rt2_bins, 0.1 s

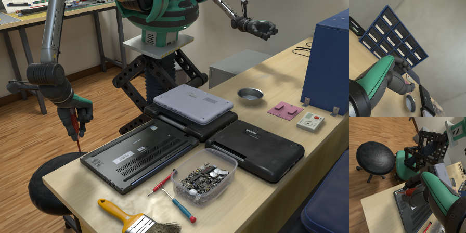R 131 -631 97, 17 -10 -98, -44 88 -17, 9, tips 16 33 125, 24 59 125, 6 56 125, -10 43 56, -22 42 51. L 363 211 207, 37 -93 -2, -93 -36 -3, 42, tips 15 -18 124, 23 -75 126, 6 -75 125, -10 -40 66, -21 -39 60. Base. Camera 765 -1092 584, -47 72 -51, 84 54 -2

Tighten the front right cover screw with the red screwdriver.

0 128 128 128 128 128 171 253 127 128 127 128 129 129 128 127 127 128 128 128 128 128 128 128 128 128 128 128 128 143 128 128 128 128 128 128 128 128 128 128 128 128 128 128 128 128 128 128
